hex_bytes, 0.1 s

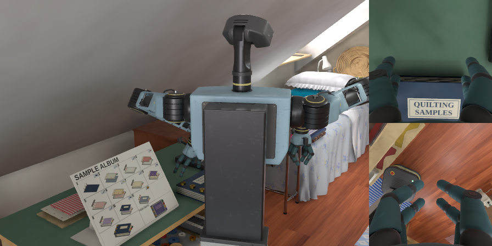R 491 708 1704, 0 100 0, 98 0 18, 20, tips 19 -18 131, 19 18 131, -19 18 131, -19 -18 131. L -9 775 1815, -24 95 20, 64 0 77, 112, tips 19 66 131, 19 -66 131, -19 -65 131, -19 66 131. Base. Camera 850, -1 29 96, 100 3 0

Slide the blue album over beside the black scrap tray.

800800800800800800D1D8008008008008008008008008008008008008108017CA8008008000008008008008008008008007F47FE800800800800800800
